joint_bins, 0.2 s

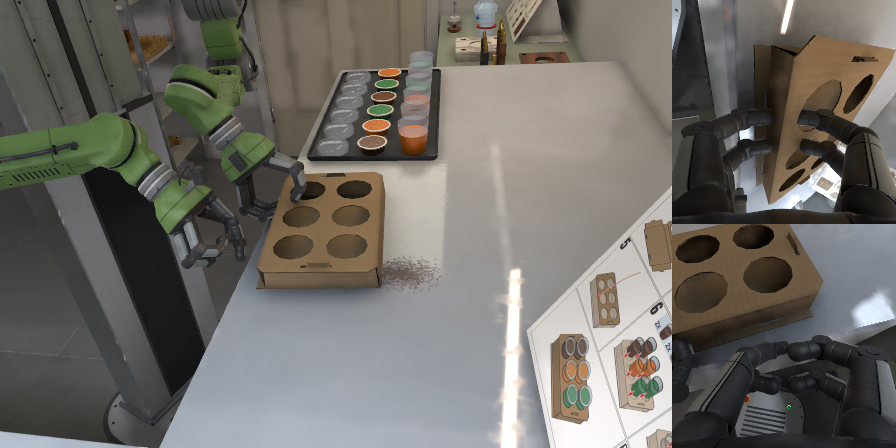R joints -50 -67 42 113 129 65 -57, 326 -81 21, 70 12 -71, 17 -98 0, 0, tips 0 0 147, 18 11 108, -18 11 108, -18 -11 108. L joints -59 -27 3 134 109 114 44, 325 60 25, 59 9 -80, 68 47 56, 18, tips 18 16 129, 18 -18 128, -18 -19 129, -18 26 130. Torso joints 741. Base. Camera 879 -559 545, -49 66 -56, 84 54 -9

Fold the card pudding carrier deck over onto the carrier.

128 128 128 128 128 128 128 0 128 128 128 128 128 128 128 128 128 128 128 128 128 128 128 128 128 128 128 37 128 131 129 128 122 131 128 123 131 128 134 131 128 128 128 128
